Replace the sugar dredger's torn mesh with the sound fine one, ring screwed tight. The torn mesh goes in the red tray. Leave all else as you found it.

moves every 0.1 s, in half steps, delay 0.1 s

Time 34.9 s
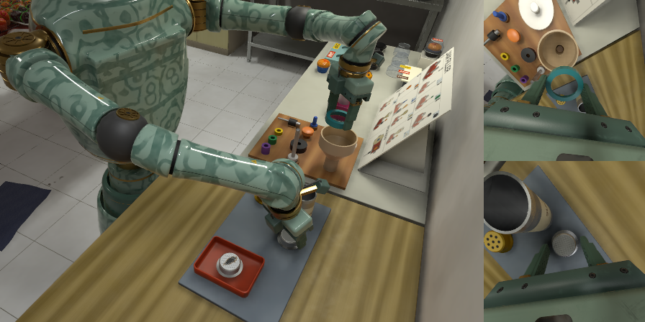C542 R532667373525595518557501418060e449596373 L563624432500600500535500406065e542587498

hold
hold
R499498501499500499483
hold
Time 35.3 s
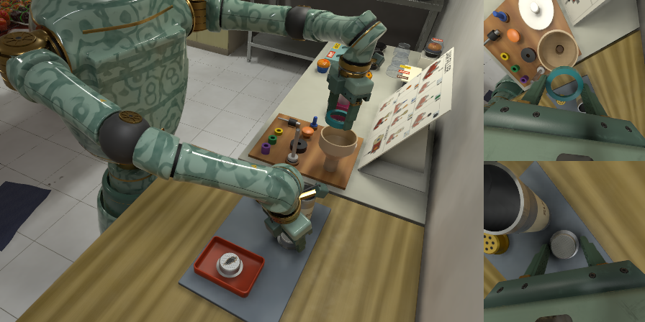C542 R532668373525595518557500418060e449597374 L563624432500600500535500406065e542587498

hold
R500500500500500500496
hold
hold
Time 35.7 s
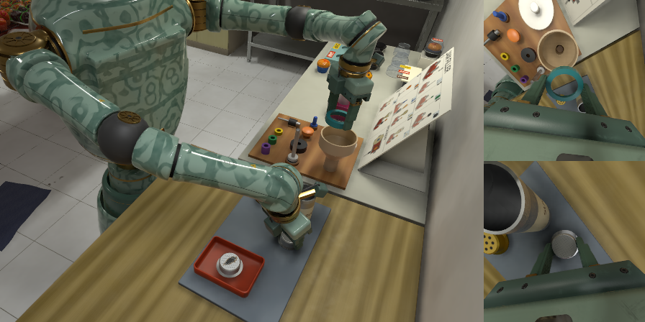C542 R532668373525595517557500418045e449597373 L563624432500600500535500406065e542587498

R499496501
R499482501
R497460500
R497430500
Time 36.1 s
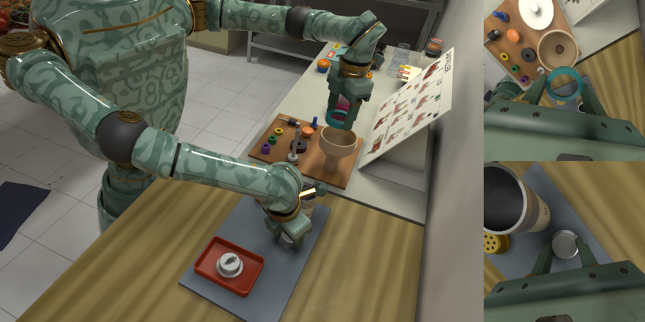C542 R532667373525595517557500418045e449596373 L563624432500600500535500406065e542587498

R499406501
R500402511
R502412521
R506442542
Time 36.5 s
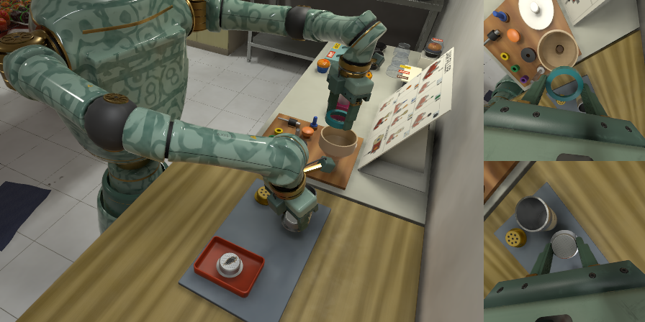C542 R532649374526595517557499418045e447585370 L563624432500600500535500406065e542587498

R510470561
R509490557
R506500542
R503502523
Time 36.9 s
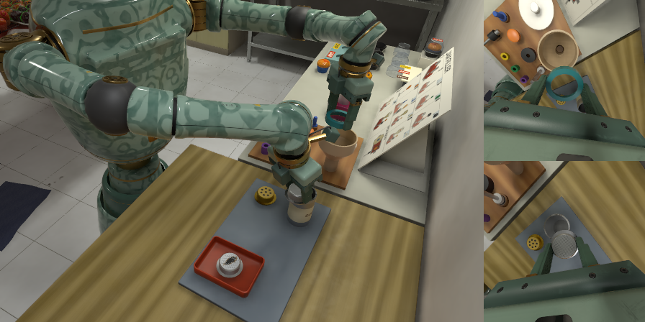C542 R534641385525595517557500418045e448579372 L563624432500600500535500406065e542587498

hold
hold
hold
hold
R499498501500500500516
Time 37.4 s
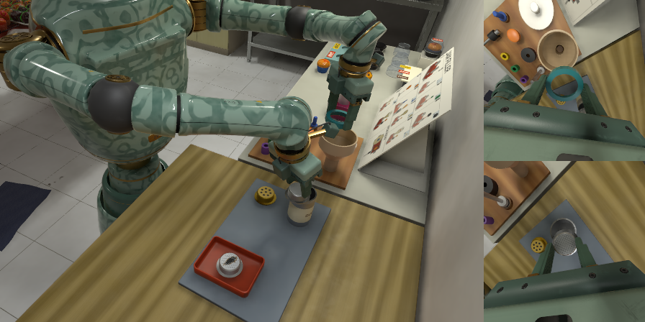C542 R535641387526595517557500418041e449580373 L563624432500600500535500406065e542587498

hold
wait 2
R500500500
R500504500
R500508500
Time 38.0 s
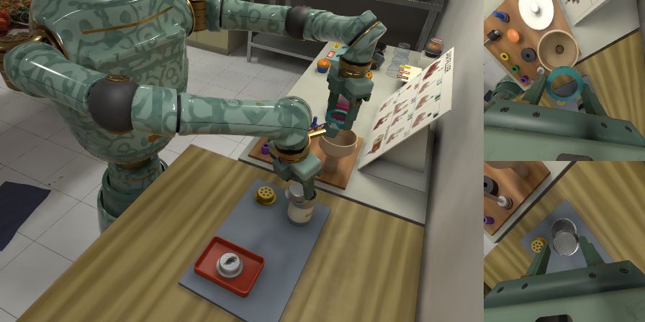C542 R535641387526595517557500418057e449580373 L563624432500600500535500406065e542587498

R500512500
R501512501
R501508501
R500506500
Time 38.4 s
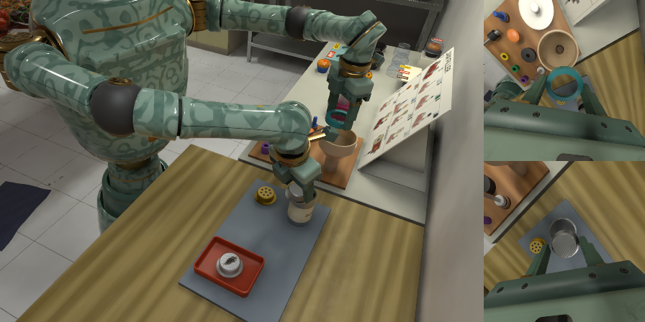C542 R535644387525595517557500418057e449581373 L563624432500600500535500406065e542587498

R500502500
hold
hold
R499498501500500500483
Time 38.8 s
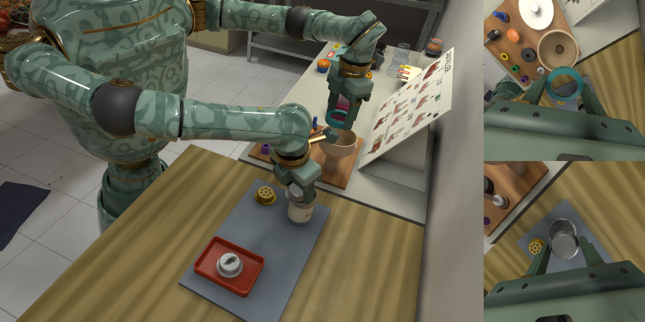C542 R536644387525595517557500418057e450582374 L563624432500600500535500406065e542587498

hold
hold
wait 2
R500496500500500500493
R500494500500500500504
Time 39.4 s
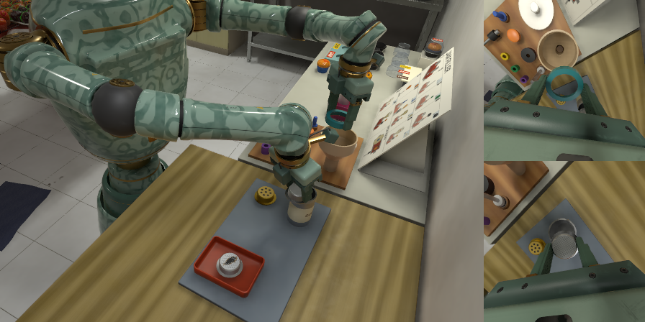C542 R536644387525595517557500418045e450582374 L563624432500600500535500406065e542587498

R499490501
R497488500
R497490500
R499494501
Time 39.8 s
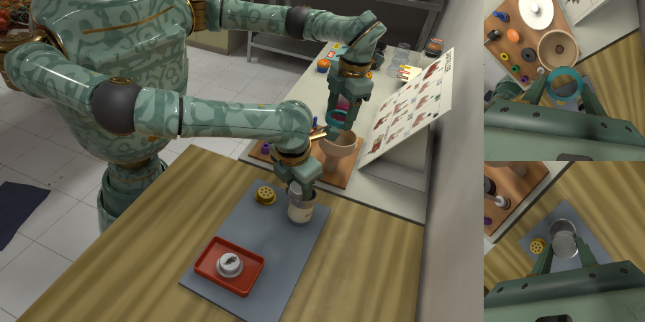C542 R535643387525595517557500418045e450581374 L563624432500600500535500406065e542587498

hold
hold
hold
R504500504
R510500510
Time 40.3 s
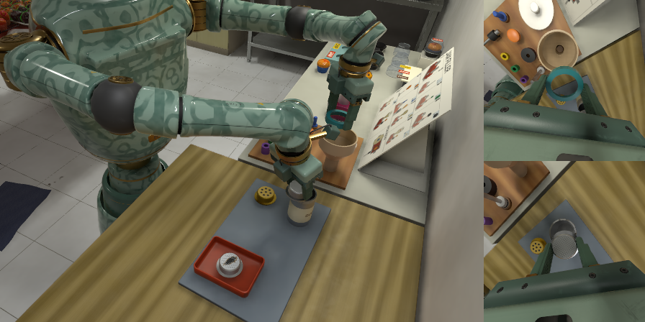C542 R535642387525595517557500418045e449580374 L563624432500600500535500406065e542587498

R517502514
R521504515
R516508513
R509510508
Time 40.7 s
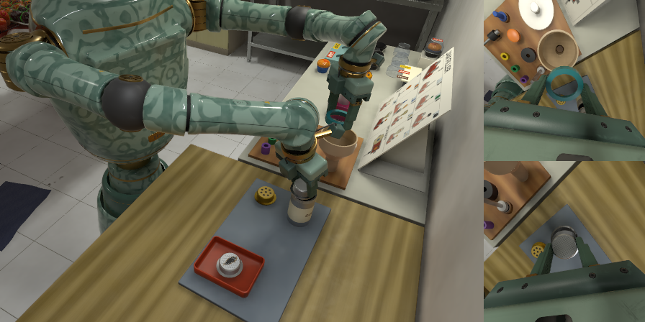C542 R539643390525595517557500418045e453582378 L563624432500600500535500406065e542587498

R504510504
R501508501
R499506499
R497504500
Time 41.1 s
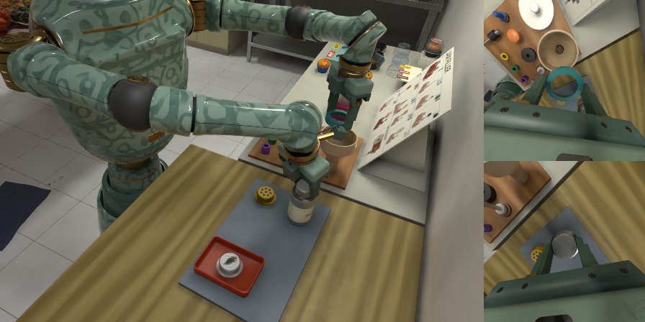C542 R540645391525595517557500418045e454584380 L563624432500600500535500406065e542587498

hold
hold
R500500500
hold
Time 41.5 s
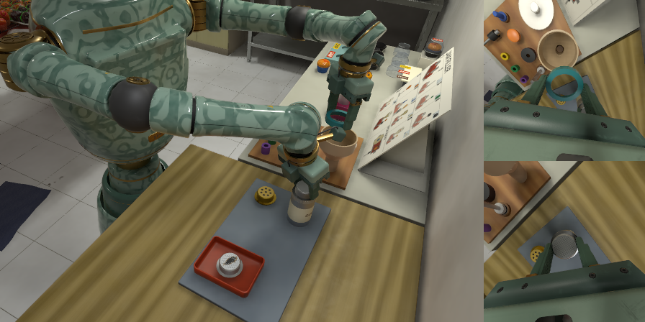C542 R540646391525595517557500418045e454584380 L563624432500600500535500406065e542587498

hold
R499500501500500500540
R499500501500500500540
R500500500500500500530
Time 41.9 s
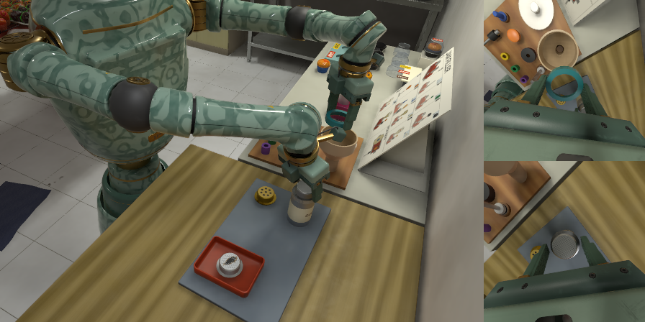C542 R540646391525595517557500418078e454584380 L563624432500600500535500406065e542587498

hold
R499500501501500499500
R500504503506500491500
R501512504513500482500 L499498499
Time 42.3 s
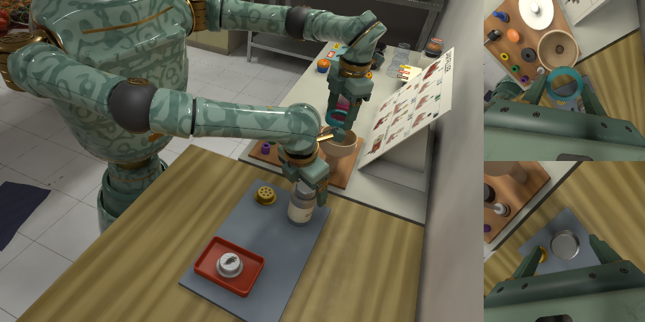C542 R541646391526595518557500418092e454584380 L563624432500600500535500406065e542587498

R503524506522498469500 L491500489
R507530507531498457500 L483504475
R509532508536500449500 L467508445
R509530508539500446500 L453512420
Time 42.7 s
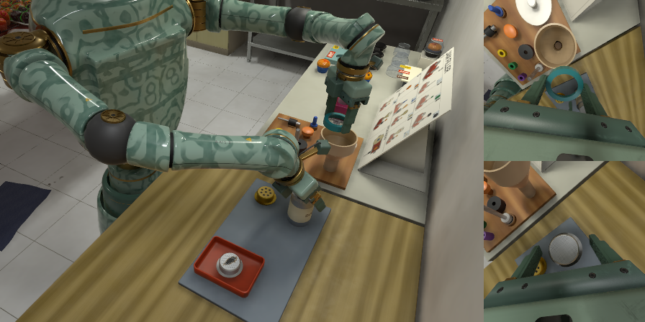C542 R542652393549580535558500418092e445593369 L561625427500600500535500406065e542587496

R506528506538500447500 L443514407500498500500
R504528501535502450500 L441514406e461506414
R503524500527502459500 L444516408499498499500e454510413
R501516499518502470460 L449522415499496499500
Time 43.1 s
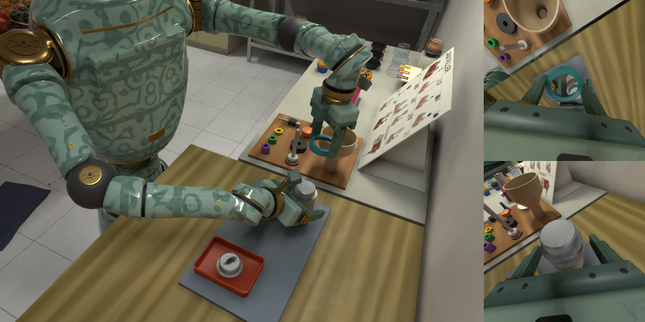C542 R543660394573545551558500418092e433618365 L549628407499600501536501407065e535587478

R500508500511502483460 L457532430499488499500
R500502500504500496466 L470540448499480499500
L483542472499472499500
R500498503500500500500 L494542489499466499500
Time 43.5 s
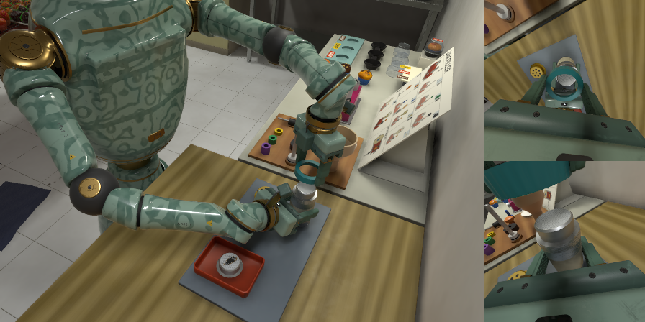C542 R543661393577534554557500418057e430628370 L540636393500600501546501411065e525590463

L499536499499464501500
L501526501499466501500
L500518503500474500500
L499510501500484500500
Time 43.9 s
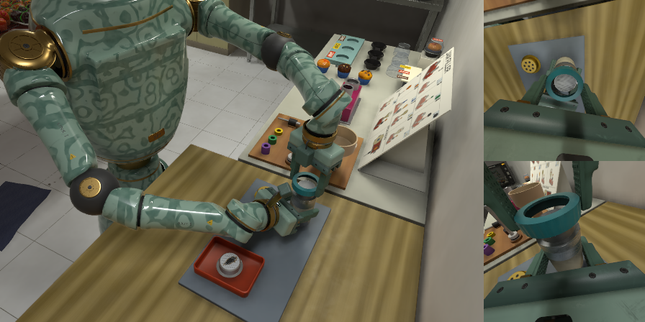C542 R543661394577534554557500418057e430628370 L540643392499600500567500426065e524593462

hold
hold
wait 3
L500502500
L500504500
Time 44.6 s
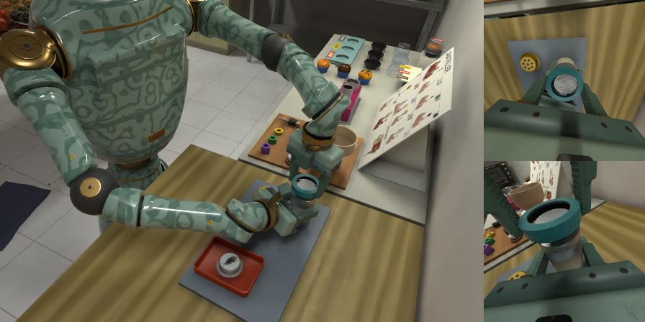C542 R543661394577534554557500418057e430628370 L540644392500600500571500429065e524594463

L499508499
L500512497
L500514500
L499512501
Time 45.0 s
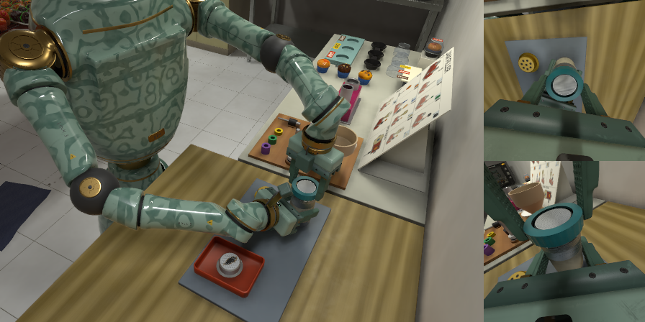C542 R543661394577534554557500418057e430628370 L540646392500600500571500429065e523595462

L500510503
L500508500
hold
hold
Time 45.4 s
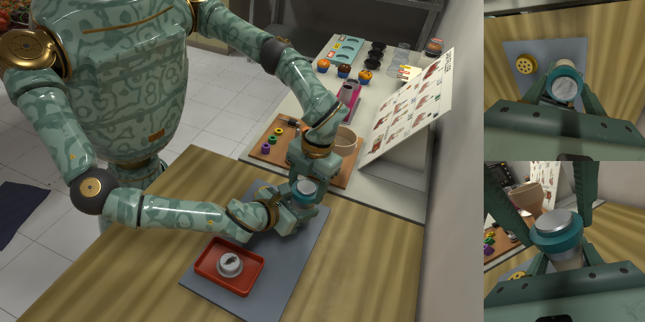C542 R543661394577534554557500418057e430628370 L540649392500600500571501429065e523596462

hold
L499500501499542499500
L499500501499586499500
L500500500499602499500
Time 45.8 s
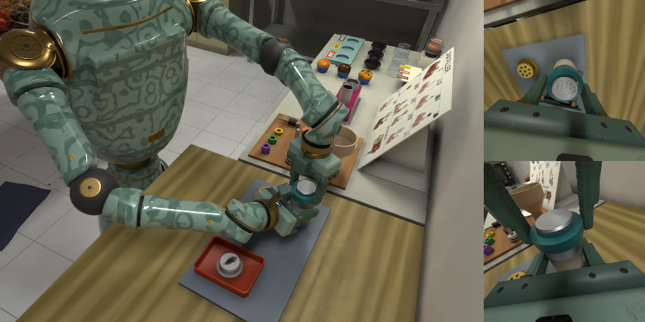C542 R543661394577534553557500418057e430628370 L540649392500600500553500415065e523596462

L500502500499602499500
L500502500499602499500
L500500500499604499500
L499502499499604499500
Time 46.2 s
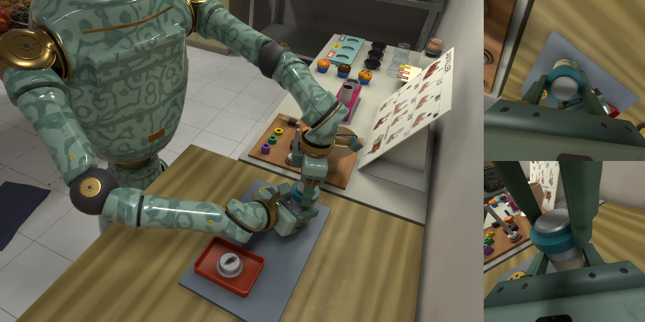C542 R543661394577534553557500418057e430628370 L540649392500600501478501403065e522598462

L499502499499602499500
L499502499497602500500
L499500499497600500500
L499502499497602500500
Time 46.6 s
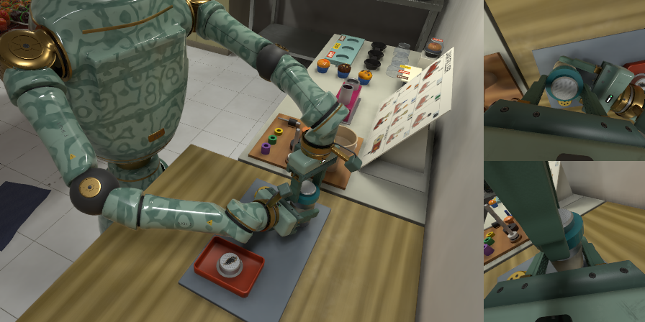C542 R543661393577534553557500418057e430628370 L540649392500600501416500446065e522600461

L499502499497604500500
L499502499497604500500
L499502499497602500500
L499502499497600500500
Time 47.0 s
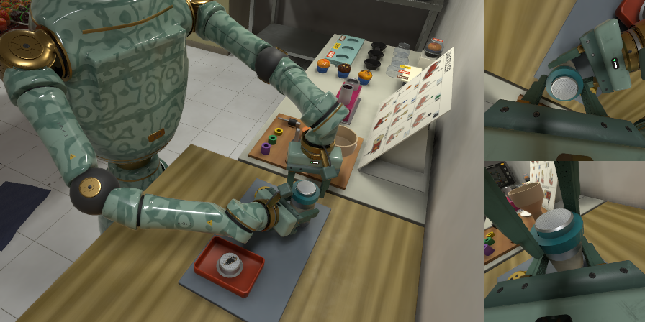C542 R543661393577534553557500418057e430628370 L540649392500600501402500522065e521602461

L497502500499602499500
L497502500499602499500
L497500500500604500500
L499500499500604500500
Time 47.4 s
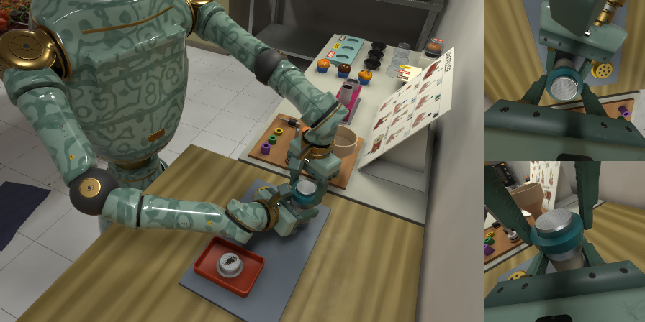C542 R543661394577534553557500418057e430628370 L540649392500600500447500585065e520603461

L499502499499602499500
L497502500497602500500
L497502500497602500500
L499502499499602499500
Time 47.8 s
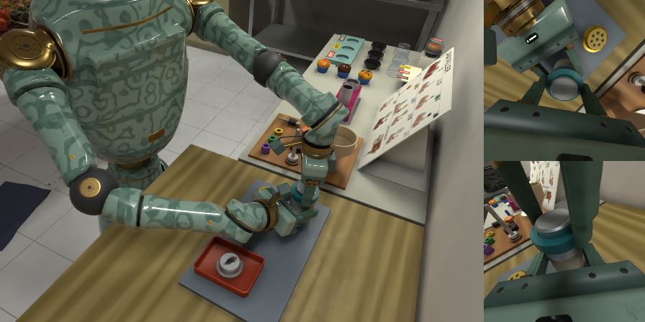C542 R543661394577534553557500418057e430628370 L540649392500600500522500598065e520604460

L499502499499602499500e501500501
L497502500499602499500
L497502500497602500500
L500502500497602500500
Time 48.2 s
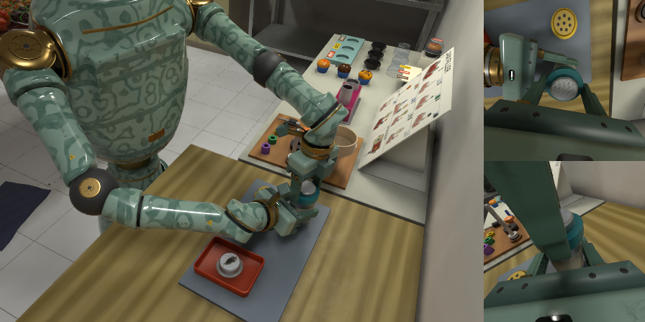C542 R543661394577534553557499418057e430628370 L540649392500600501584500554065e519605460

L497502500499604499500
L499502501499602499500
L500502500500594500510
L500502500500556500500
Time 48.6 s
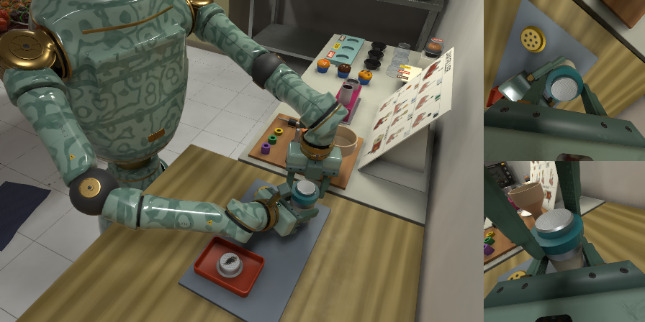C542 R543661394577534553557500418057e430628370 L540649392500600500598500479067e519606460

L499498499499510499500
L499496501500458500500
L499498501499418501500
L499498501500402500500
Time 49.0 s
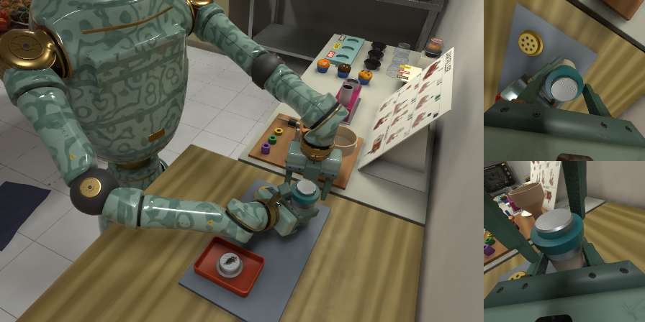C542 R543661394577534554557500418057e430628370 L540650392500600500599500486075e519606460

L499500501500398500500
L499498499500398500500
L499498501501398501500
L499498501501398501500
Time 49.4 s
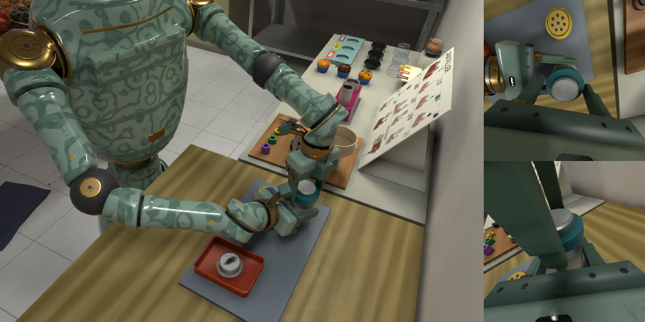C542 R543661394577534554557500418057e430628370 L540650392500600500580500560075e519606460

L499500501500398500500
L499498501500398500500e507492504
L499498501500400500500
L501498501500400500500
